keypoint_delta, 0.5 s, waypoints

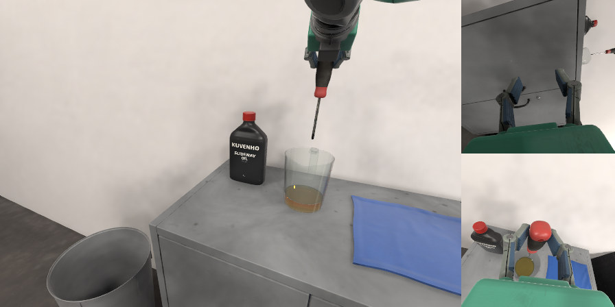R 205 -14 510, 31 43 84, 94 0 -35, 32. L -139 526 164, 43 0 90, 0 -100 0, 60. Base. Head 26 21. Camera 745, 0 37 93, 100 0 0

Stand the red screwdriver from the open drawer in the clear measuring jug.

R505612530504523486487521493 L500500500501500500500500500 B500500500
